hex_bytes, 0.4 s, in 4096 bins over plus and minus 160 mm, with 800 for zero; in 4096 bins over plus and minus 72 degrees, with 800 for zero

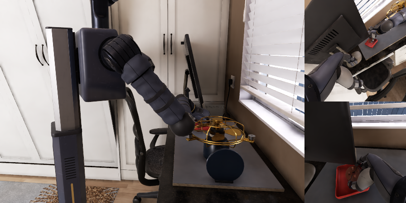R 280 396 1167, 17 79 59, 96 0 -28, 36, tips 15 12 124, 15 81 125, 6 45 63, -10 43 56, -22 42 51. L -49 131 1357, 0 100 0, -100 0 8, 56, tips 15 -11 125, 24 -82 125, 6 -82 125, -10 -40 66, -22 -39 59. Base. Camera 454, 0 23 97, 100 2 0

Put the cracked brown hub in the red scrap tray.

7E380684A800800800C8B80C7FF80880080080080080080080080080080080080080080080080080080069B800800800800800800800800800800800800800800800800800800
